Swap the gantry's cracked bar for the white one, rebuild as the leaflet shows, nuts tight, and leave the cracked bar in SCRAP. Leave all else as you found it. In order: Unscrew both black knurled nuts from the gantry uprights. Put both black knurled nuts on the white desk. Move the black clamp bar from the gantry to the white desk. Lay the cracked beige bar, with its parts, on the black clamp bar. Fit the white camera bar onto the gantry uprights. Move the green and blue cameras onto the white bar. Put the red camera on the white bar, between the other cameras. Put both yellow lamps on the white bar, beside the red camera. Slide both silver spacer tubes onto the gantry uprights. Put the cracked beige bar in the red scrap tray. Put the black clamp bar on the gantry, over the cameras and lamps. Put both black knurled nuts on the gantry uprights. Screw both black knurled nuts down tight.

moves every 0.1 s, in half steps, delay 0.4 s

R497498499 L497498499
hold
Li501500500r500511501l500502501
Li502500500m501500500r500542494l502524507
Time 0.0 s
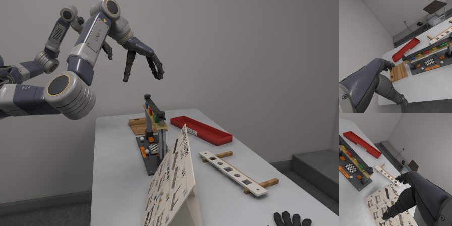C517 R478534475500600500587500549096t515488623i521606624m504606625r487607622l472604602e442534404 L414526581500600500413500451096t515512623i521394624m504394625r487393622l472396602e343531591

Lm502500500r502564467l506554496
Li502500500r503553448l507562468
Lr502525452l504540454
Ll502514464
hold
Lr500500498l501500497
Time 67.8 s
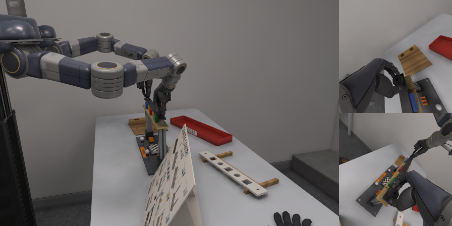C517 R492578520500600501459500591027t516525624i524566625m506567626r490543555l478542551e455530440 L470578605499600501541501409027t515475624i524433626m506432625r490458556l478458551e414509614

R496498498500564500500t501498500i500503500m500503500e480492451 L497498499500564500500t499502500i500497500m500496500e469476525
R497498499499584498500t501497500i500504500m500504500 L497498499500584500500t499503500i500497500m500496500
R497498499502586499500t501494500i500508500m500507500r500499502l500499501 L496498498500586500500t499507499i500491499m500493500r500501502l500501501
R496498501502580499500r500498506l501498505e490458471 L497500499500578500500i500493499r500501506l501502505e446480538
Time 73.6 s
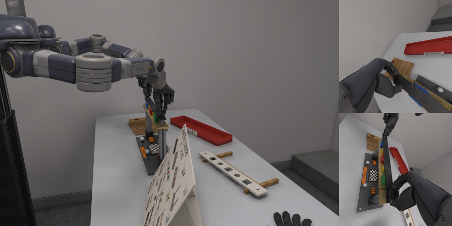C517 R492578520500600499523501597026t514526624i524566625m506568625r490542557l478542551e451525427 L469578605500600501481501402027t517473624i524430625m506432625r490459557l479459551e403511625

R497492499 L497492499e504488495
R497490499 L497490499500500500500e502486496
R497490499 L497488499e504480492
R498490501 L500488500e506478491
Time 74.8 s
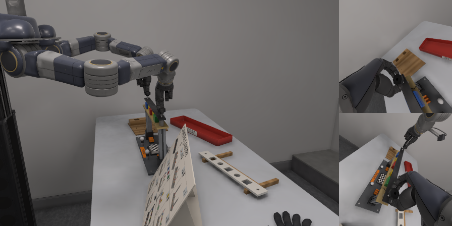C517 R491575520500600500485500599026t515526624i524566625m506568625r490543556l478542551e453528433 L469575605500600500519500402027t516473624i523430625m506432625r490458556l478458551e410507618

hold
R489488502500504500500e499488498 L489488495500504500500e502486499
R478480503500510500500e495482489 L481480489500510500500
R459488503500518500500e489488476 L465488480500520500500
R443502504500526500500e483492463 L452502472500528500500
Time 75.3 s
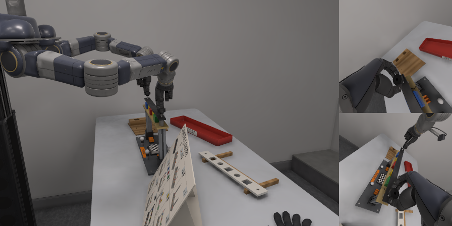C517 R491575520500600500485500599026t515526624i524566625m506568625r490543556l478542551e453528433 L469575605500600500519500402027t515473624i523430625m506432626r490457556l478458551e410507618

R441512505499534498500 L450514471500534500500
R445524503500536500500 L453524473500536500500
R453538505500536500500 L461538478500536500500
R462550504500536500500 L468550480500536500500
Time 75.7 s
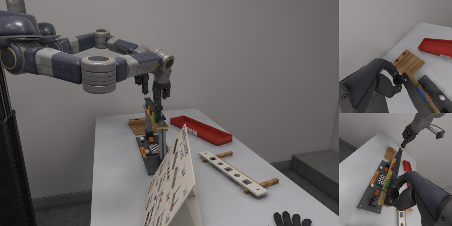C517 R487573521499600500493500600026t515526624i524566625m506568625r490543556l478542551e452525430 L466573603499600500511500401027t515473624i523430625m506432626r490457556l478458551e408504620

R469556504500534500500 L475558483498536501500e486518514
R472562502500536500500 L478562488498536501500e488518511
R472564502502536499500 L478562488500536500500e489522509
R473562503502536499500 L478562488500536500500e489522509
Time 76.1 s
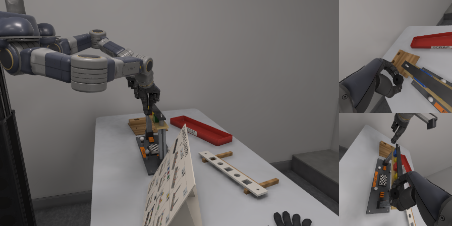C517 R476578522500600499519501598026t515526624i524566625m506568625r490543556l478542551e448523423 L456578597500600501484501401027t515473624i523430625m506432626r490457556l478458551e402505625

R475562502500536500500 L480562487499536498500e492524506
R475564502500536500500 L477564487499536498500e492526506
R475564502500536500500 L478564488500536500500
R475562502499536498500 L478564488500536500500
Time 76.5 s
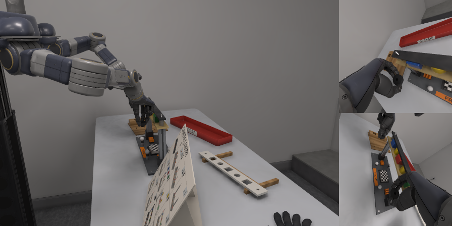C517 R470590522500600499541501591026t515526624i524566625m506568625r490543556l478542551e448527422 L452590594499600500461500408027t515473624i523430625m506432626r490457556l478458551e399509627

R475562502499536498500 L478562488500536500500
R475562502501536497500 L478562488499536498500e470550513
R475564502501534497500 L478564488499536498500e455566515
R477564501500534500500 L478564488500536500500e447570514
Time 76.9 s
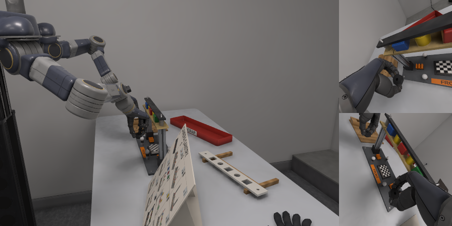C517 R464606523499600500566501575026t515526624i524566625m506568625r490543556l478542551e444543425 L447606591499600500435500424027t515473624i523430625m506432626r490457556l478458551e397514629

R474564500500536500500 L480562487502536499500e442570510
R474564500499536498500 L480562487499536498500e438566505
R477560501499530498500 L481560489499532498500e442560500
R484556501500524500500 L484556491500526500500e446556495
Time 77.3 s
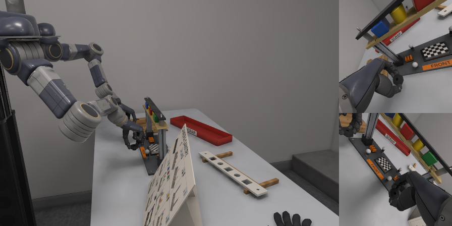C517 R459620523500600500584500554026t515526624i524566625m506568625r490543556l478542551e435560430 L443621588499600500417499445027t515473624i523430625m506432626r490457556l478458551e391525631

R490544499500514500500 L491544494500514500500e457550490
R496532498 L496530498
R499516498 L499514498499502498500
R499504498500500500500 L499504498
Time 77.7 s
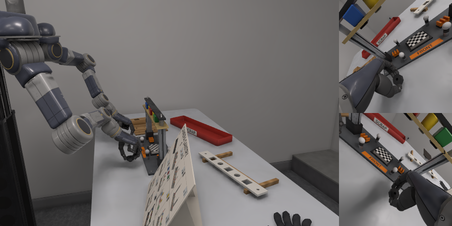C517 R454633524500600500594500534026t515526624i524566625m506568625r490543556l478542551e426572437 L439633586500600500406500466027t515473624i523430625m506432626r490457556l478458551e378539632

hold
hold
Le486512497
Le456536488
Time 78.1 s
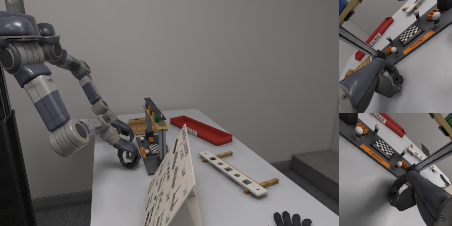C517 R453642524500600500597500525026t515526624i524566625m506568625r490543556l478542551e423575439 L438642585500600500403500476027t515473624i523431625m506432625r490457556l478458551e372546631

Le435550481
Le432554473
Le434554465
Le436554458
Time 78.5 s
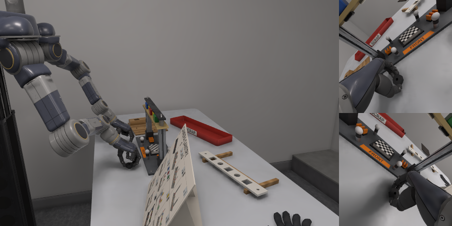C517 R453642524500600500597500525026t515526624i524566625m506568625r490543556l478542551e423575439 L438642585500600500403500476026t515473624i523431625m506432625r490457556l478458551e371547631

Le442552452
Rt501514496 Lt501486497m500506498e446550447
Rt500506499i499497499m500496499 Lt500494499i500504499m500503499e464534459
R499498498t500499500i500501500m500501500 L497500499t500501500i500499500m500499500
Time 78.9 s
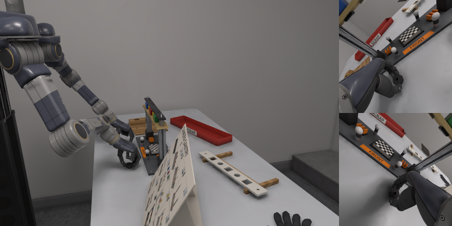C517 R453642524500600500597500525026t515526624i524566625m506568625r490543556l478542551e423575439 L438642585500600500403500476026t515473624i523431625m506432625r490457556l478458551e356558625

R500496500t500498500i500502500m500502500 L497498499t500501500i500498500m500498500
R500494500t500498500i500503500m500503500 L497494499t500503500i500497500m500497500
R499480498t500497500i500504500m500504500 L497480499t500503500i500496500m500496500
R499462498t500491500i500510500m500509500r500499502l500499501 L497460499t500510500i500491500m500491500r500501502l500501501
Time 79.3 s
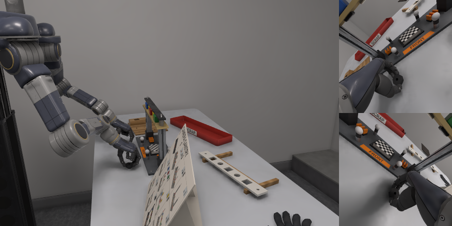C517 R453642524500600500597500525027t515526624i524566625m506568625r490543556l478542551e423575439 L438642585501600500403500476027t515474624i524431625m506432625r490457556l478458551e345568615

R502436499m500507500r500500504l501498505e516488494 L500436500i500494500r500502506l500502505
R505414497r500499504l500499504e523482495 L506416501r500501505l500502504
R515404497r500498507l500499503e527480497 L514404507r500501507l501501506
R527400497i500501500l501498503e530478502 L523398513
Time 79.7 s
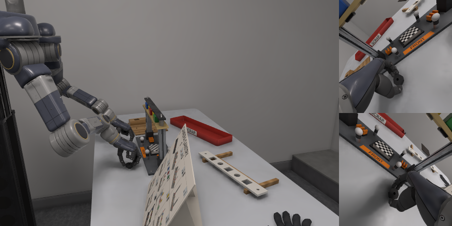C517 R453640524500600500597500525033t515523624i524569625m506572625r490543556l478542551e423575439 L438640585500600500403500476033t515476624i524427625m506429625r490457556l478458551e345567616

R536398496l501498503e534474504 L530396516r500501504l501500504
R540398495r500500502e539468508 L532398520r500500502
R540398495e543464510 L532398520
R539398493l500501501e544460512 L532398520r500500501
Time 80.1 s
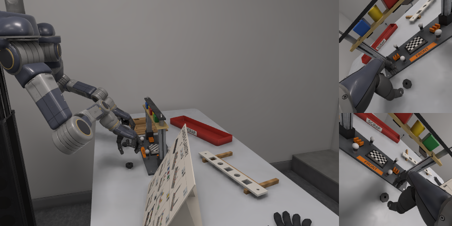C517 R455623524500600500597500525048t515515624i524578625m506579625r490542561l478540555e427572438 L439623586500600500403500476048t515485624i524421625m506421625r490459561l478461555e346562621

R539398493e545456513 L534398518
R540398495r500500501e544452516 L535398520
R549406494l500500501e540450514 L543406525
R562418492500502500500l500500501e537450509 L554416531
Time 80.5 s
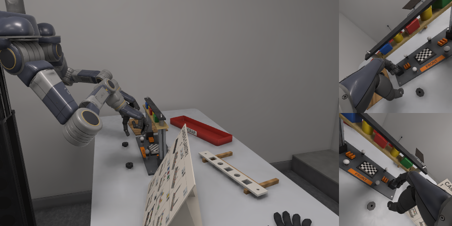C517 R463601523500600500597500525049t515515624i524579625m506579625r490540565l479538558e436565439 L446601590500600500403500476049t515485624i524421625m506421625r490460565l479461559e354554628

R573442490e527458504 L562440536
R577470490e516472499 L564468539502498499500e547488495
R564492491e508484497 L553492532e537508490
R543502493 L536502522
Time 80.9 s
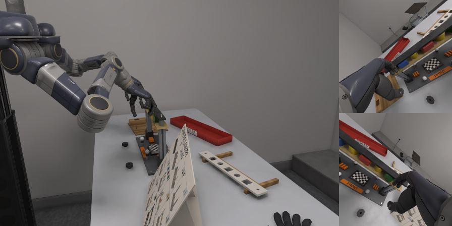C517 R473579522500600500597500526049t515514624i524579625m506579625r490540566l479539559e445555442 L454579596500600500403500476049t515485624i524421625m506421625r490460566l479461559e365543633

R521502496 L517502511
R505500497
L497498499
L497498499500500500500
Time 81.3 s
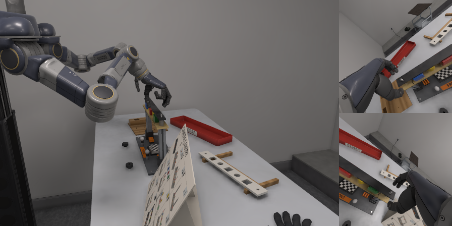C517 R489571521499600500597501525049t515514624i524579625m506579625r490540566l479539559e449548442 L468571604500600500403500475049t515485624i524421625m506421625r490460566l479461559e374538634

L499500498
R499500498
hold
R498504497t500505500i500495500m500495500 L497504499t500495500i500505500m500505500
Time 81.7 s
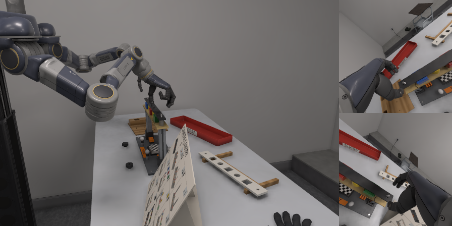C517 R492571521500600500597501525049t515514624i524579625m506579625r490540566l479539559e449548442 L470571605500600500403500475049t515485624i524421625m506421625r490460566l479461559e376538633

R496522498 L496522498
R496538498t500505500i500495500m500495500 L497538495t500495500i500505500m500505500
R498546497t500504500i500495500m500495500 L497544495t500496500i500505500m500505500
R498542497t500504500i500495500m500495500 L498542497t500496500i500505500m500505500
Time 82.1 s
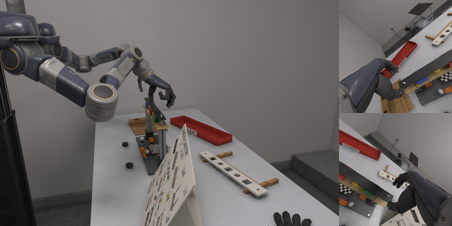C517 R492571521500600500597500525049t515514624i524579625m506579625r490540566l479539559e449548442 L470571605500600500403500475049t515485624i524421625m506421625r490460566l479461559e376539633

R499530498t500504500i500495500m500495500 L496530498t500496500i500505500m500505500
R499518498t500504500i500495500m500495500 L498518497t500496500i500505500m500505500
R499508498t500504500i500495500m500495500 Lt500496500i500505500m500505500
R496502498502498499500t500504500i500495500m500495500 Lt500496500i500505500m500505500
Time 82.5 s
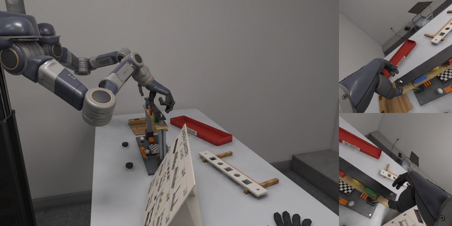C517 R492579521499600500597501525038t515520624i524573625m506573625r490540566l479539559e447552441 L470579605500600500403500475038t515480624i524427625m506427625r490460566l479461559e374543632

Rt500501500i500499500m500499500 L497498499t500498500i500501500m500501500
R499500498500500500500t501508498i499497499m500497498r500500499l500500499 Lt500491498i499503499m500503498r500500499l500500499
R499500498t501515496i499494498m500495497r500500497l501500497 Lt501484496i499506498m500506497r500500497l500500497
Rt501518495i499492497m500492497 Lt501482495i499508497m500508496
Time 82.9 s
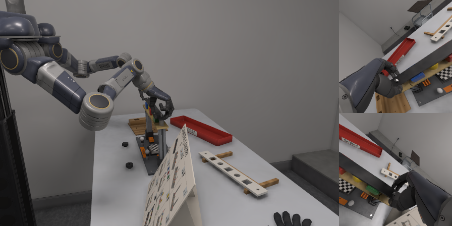C517 R492583520500600500597500525028t515524624i524567625m506567625r490540566l479539559e445555441 L470583605500600500403500475028t515476625i524433626m506433626r490460566l479461559e373546631

Rr500500497 Li499510498m499510497r500500497
Ri499491498r500500497l501501497 Lr500500497l501499498
Rm499491497 Lm499509497l501499498
Rr500500497 Lt501483495i499509497r500500497l501499498
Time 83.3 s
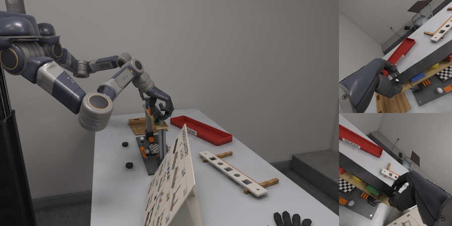C517 R492583520500600500597500525026t515525624i524566625m506566625r490541565l479539558e445555441 L470583605500600500403500475026t515475624i524434625m506434625r490460565l479461558e373546631

R499484498r499500497l500500498e507486500 L499484498e506488506
R499464498e516478502 L499464498r500499497l500500498e510476508
R496444498r500501497l500500498e518472505 L496444498e511470509
R492434498e522468507 L493434497e511466509
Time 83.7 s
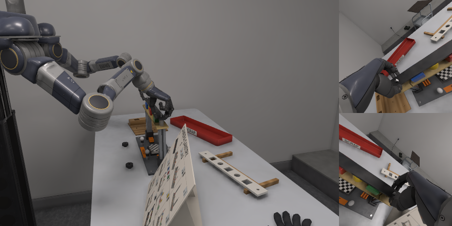C517 R492583520500600500597500525025t515526624i524566625m507566625r491540561l480540554e445555440 L470583605500600500403500475025t515474624i524434626m506434625r490460561l479460555e373546631

R473450492 L474450493r500499498l500499498
R448484487r499501498l500501499 L448482487
R440520485 L441520487
R446548488 L449548488r499499499
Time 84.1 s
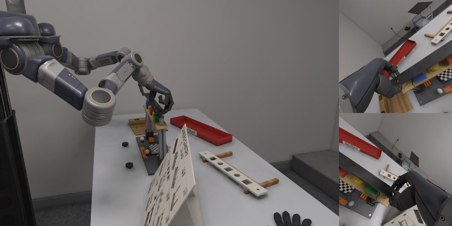C517 R491575520500600500597500525025t515526624i524566625m506566625r490541558l479540552e447551441 L470575605500600500403500475025t515474624i524435625m506434625r490459558l479460553e374542632

R457566490e466538482 L460566490e455538489
R465572490m500492497r500501499l500501500e463536481 L466572492e455536487
R467572490e462538482 L466572492e456538484
R466570492e458538484 L466570492e455538479
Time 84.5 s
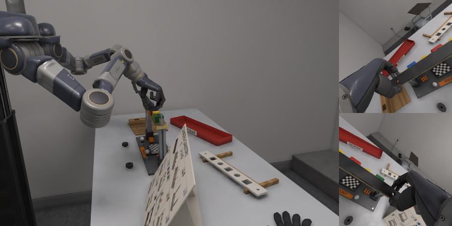C517 R481574518500600500597500525025t515526624i524566626m506565625r490542556l479541551e446552439 L460574602500600500403500475025t515474624i524435625m506434625r490458556l478459551e369541633

R463570491e458534484 L466568492500502500500e456536477
R465570490e457532485 L466568492e456532477
R465570490500502500500e458530487 L466570492e457530475
R466570492e460526486 L467570490e459526474
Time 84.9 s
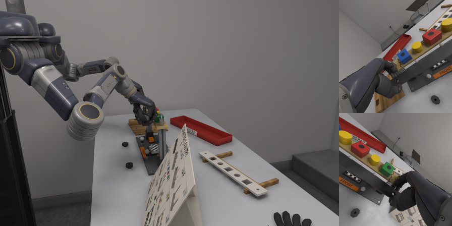C517 R475588516500600500597500525025t515526624i524566626m507566625r490542556l478542551e438560435 L453588601500600500403500475025t515474624i524435625m506434625r490458556l478458551e358550630

R466570492e461520488 L468570492e462524475
R466570492e462518487 L466570492e462520475
R466568492e468514488 L466568492
R467566490 L468566492
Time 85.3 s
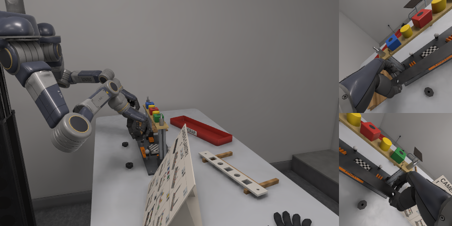C517 R466605514500600500597500524025t515526624i524566626m507566625r490543556l478542551e429568431 L445605599500600500403500476025t515474624i524435625m506434625r490458556l478458551e348557625

R473554492 L474554493
R481538493 L482536495
R489520498 L489518498
L494506499
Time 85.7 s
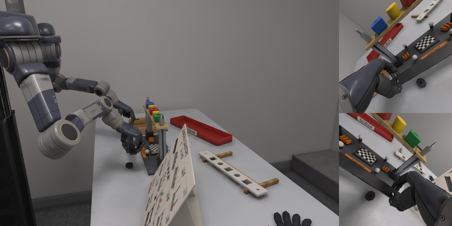C517 R459621513500600500597500524025t515526624i524566626m507565625r490543556l478542551e420572428 L439621597500600500403500476025t515474624i524435625m506434625r490458556l478458551e340562619

hold
hold
R499512498 L499512498e508494509
R501528497 L502528499e516492513
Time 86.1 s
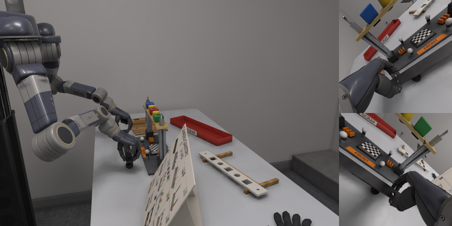C517 R456628512500600500597500524025t515526624i524566626m507565625r490543556l478542551e417573427 L435628596500600500403500476025t515474624i524435625m506434625r490458556l478458551e336564615

R501534497 L502534499e513500506
R502530499 L500532500
R499526498 L499526498
R497520499 L499518498
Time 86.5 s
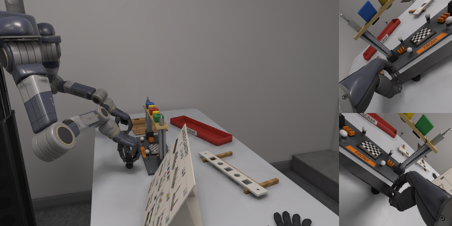C517 R456630512500600500597500524025t515526624i524566626m507565625r490543556l478542551e417573427 L435630596500600500403500476025t515474624i524435625m506434625r490458556l478458551e336564616

R499514498 L499512498
R499510498 L499510498
hold
hold
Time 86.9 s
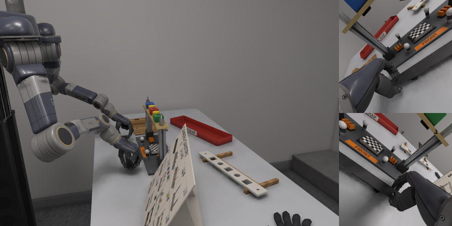C517 R456637512500600500597500524025t515526624i524566626m507565625r490543556l478542551e416574428 L436637596500600500403500476025t515474624i524435625m506434625r490458556l478458551e338565616

hold
Rt500508499i499495499m500496499 Lt501491498i499504499m500504499
R499498498t499500500i500499500m500499500 L497496499t499500500i500501500m500501500
R499494498t500499500i500502500m500502500 Lt500501500i500498500m500498500
R499490498t500498500i500503500m500503500 L499492498t500502500i500497500m500497500
R499478498t500497500i500504500m500504500 L499476498t500503500i500496500m500496500
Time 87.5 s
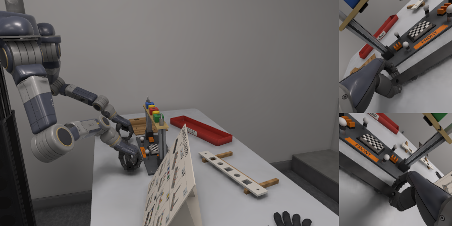C517 R456639512500600500597500524025t515526624i524566626m507565625r490543556l478542551e415575428 L436639596500600500403500476025t515475624i524435625m506435625r490458556l478458551e339566615

R499460498t500492500i500509500m500509500r500499502l500499501 L499458498t500507500i500491500m500491500r500501502l500501501
R500438500t500485500i500516500m500516500r500497503l501497503 L500438500t500515500i500484500m500484500r501503503l501503503
R503420501t500481500i500521500m500521500r500498506l500499504e519488497 L503420501t500519500i500479500m500479500r500501506l500502505
R511410502t500486500r500499504l500499503e527486501 L511408502r500501504l500501503
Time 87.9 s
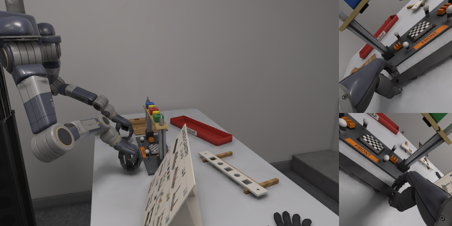C517 R456638512500600500597500524029t515523624i524567626m507567625r490543556l478542551e415574428 L436638596500600500403500476028t515477624i524433625m506433625r490458556l478458551e338565615

R519404504r500500503l500501504e532488508 L519404504r500500503l500500502
R525404505r500500502l501499504e536486515 L525404505r500500502l501500502
R528404506r500500502l501499504e542482520 L525404505r500500502
R529404505r500500502e549476523 L528402506r500500502
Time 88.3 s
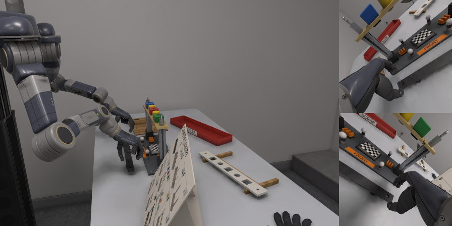C517 R457625512500600500597500524058t515510625i524583626m507583626r490540559l478539553e418573427 L436625596500600500403500476058t515490625i524417626m506417626r490460559l479461554e338561619

R528404506r500500502e554470524 L528402506r500500502l500500502e548456533
R528404506r500500502e557464525 L527402504r500500502e549452530
R530404506r500500502e557458527 L528404506r500500502l500500502e549452527
R539410508e557452527 L537412509e556452523
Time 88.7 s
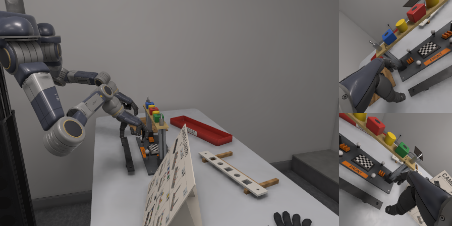C517 R462604513500600500597500524074t515502625i524592626m507591625r490540563l478539558e425569430 L441604598500600500403500476074t515498624i524409625m506409626r490460563l479461557e344554626

R553424511 L550424510e562454517
R570458516 L568458515e567472506
R581494518 L580494519e565490497
R571528513 L568526515e554504491
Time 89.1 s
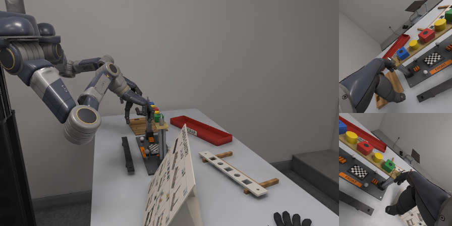C517 R469583515500600500597500524074t515502625i524592626m507591625r490540565l479539559e437562435 L448583599500600500403500476075t515498624i524409625m506409626r490460565l478461559e355544633

R550544507 L547542510e534512490
R527542504 L525540505
R511528502 L511528502
R502514499 L503514501
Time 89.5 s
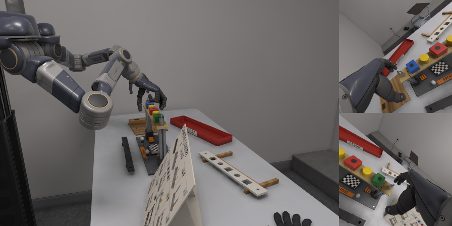C517 R483574519499600500597501524074t515502625i524592626m507591625r490540566l479539559e446553440 L462574603500600500403499476075t515498624i524409625m506409626r490460566l478461559e369537635

R499504498
hold
L499498498
hold
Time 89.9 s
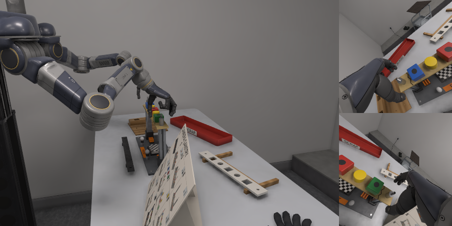C517 R491582520500600500597500524074t515502625i524592626m507591625r490540566l479539559e445555441 L470582605500600500403500476075t515498624i524409625m506408626r490460566l478461559e373540633

hold
R499498498500498500500
hold
L499496498
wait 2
